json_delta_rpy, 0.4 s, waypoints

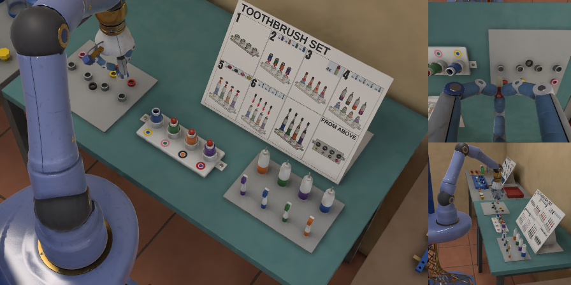R 452 209 981, 0 1 -100, 50 87 0, 9, tips 0 -13 132, 10 6 132, -11 7 132. Base. Camera -285 -560 2186, 48 31 -82, 58 -81 4

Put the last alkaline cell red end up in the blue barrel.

{"arm": {"position": {"x": -5.0, "y": -117.4, "z": -10.8}, "rotation": {"roll": -0.4, "pitch": 0.3, "yaw": 0.0}, "grip": 0.00, "thumb": {"thumb_x": 0.0, "thumb_y": 7.4, "thumb_z": -5.2}, "index": {"index_x": -11.3, "index_y": -6.7, "index_z": -9.1}, "middle": {"middle_x": 11.1, "middle_y": -6.5, "middle_z": -8.2}}, "base": {"forward": 0.0, "left": 0.1, "turn_left": 0.0}}
